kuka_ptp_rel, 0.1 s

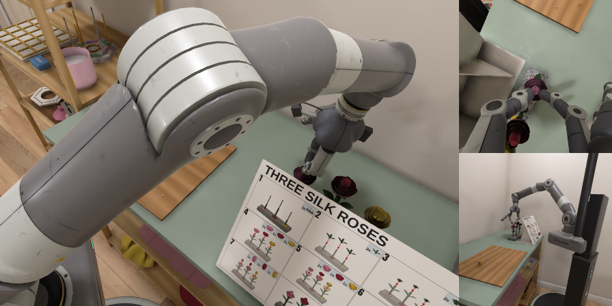R joints 15 42 30 77 -35 86 -62, 661 81 200, -15 15 -98, 65 76 2, 9, tips 0 -15 176, 30 124 157, 0 17 178, -30 124 157. Torso joints 766. Camera 268 -271 764, 31 60 -74, 91 -42 3

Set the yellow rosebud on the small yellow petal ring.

PTP_REL {A1 -0.93, A2 -0.52, A3 0.17, A4 -0.06, A5 0.06, A6 0.50, A7 0.84}
GRIP(41.9)
SET_middle({middle_x 0.0, middle_y 1.4, middle_z 0.0})
